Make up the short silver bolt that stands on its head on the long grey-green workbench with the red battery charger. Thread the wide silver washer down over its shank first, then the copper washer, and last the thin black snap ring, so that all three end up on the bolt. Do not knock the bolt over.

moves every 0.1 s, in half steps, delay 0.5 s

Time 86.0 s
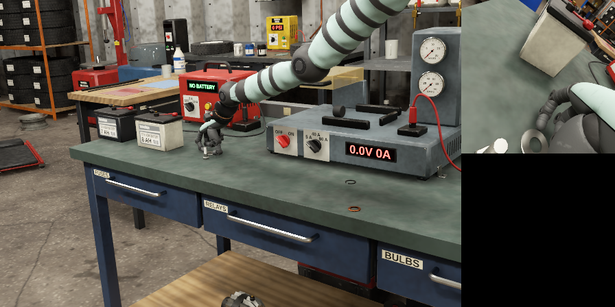C516 R477618662500600500441500580018t515523608i523570609m505543574r489540566l473537560e548540584

Rt500504499m500500497r500500497
Rm500500497r500500497l500500498
Rm500500497r500500497l500500498
Rm500500497r500501497l500500498
R500496500
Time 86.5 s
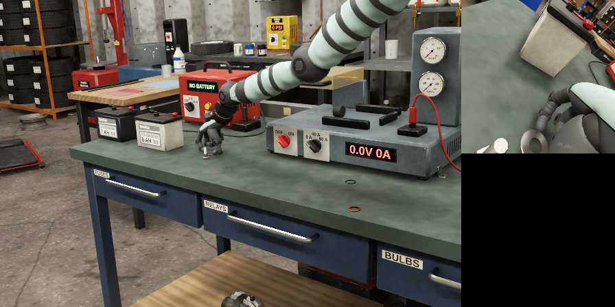C516 R477618662500600500441500580018t516523608i523568609m505543572r489540564l473537558e548540584

R500488500m500500497l500501498
R500480500m500501498r500501499
R500476500
R499464490
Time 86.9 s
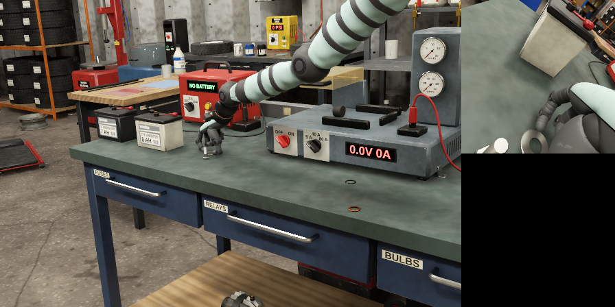C516 R477618662500600500441500580018t516523608i523569609m505543568r489540560l473537555e548540584

R496448477l500501499
R493440462
R491438454
R489444453
